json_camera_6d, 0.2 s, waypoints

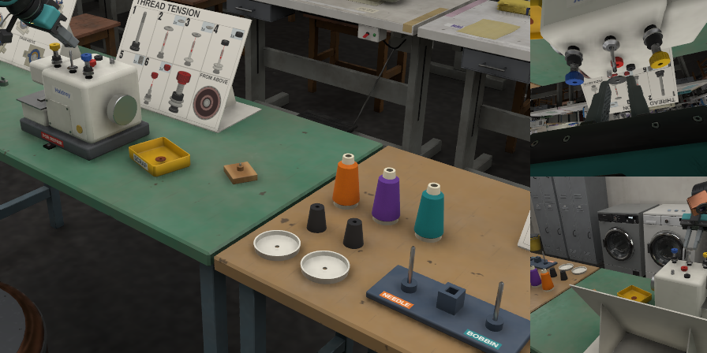R -462 -320 1756, 44 41 80, -76 -30 57, 24. Camera 819, 0 -88 -47
{"arm": {"position": [-0.462, -0.320, 1.756], "rotation": [-0.472, 0.864, -0.178, -0.764, -0.300, 0.571], "gripper": 0.024}}

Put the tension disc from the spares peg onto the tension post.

{"arm": {"position": [-0.463, -0.318, 1.755], "rotation": [-0.473, 0.863, -0.180, -0.767, -0.302, 0.566], "gripper": 0.000}}
